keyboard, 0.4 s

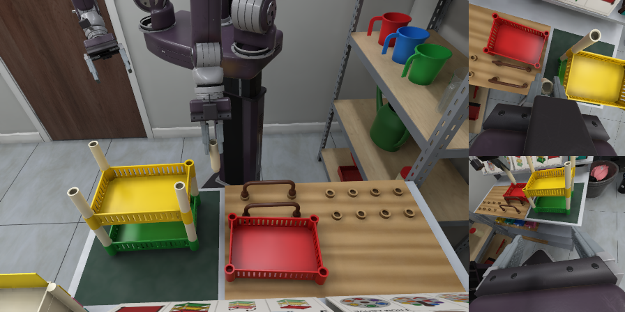R -405 479 866, 39 59 -71, -91 10 -41, 94. L -64 508 535, 3 88 -48, -100 0 -7, 23. Base. Camera 803, -2 71 71, 100 3 0

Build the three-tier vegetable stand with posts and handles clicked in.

L> a66 r11 w30 e5 x23
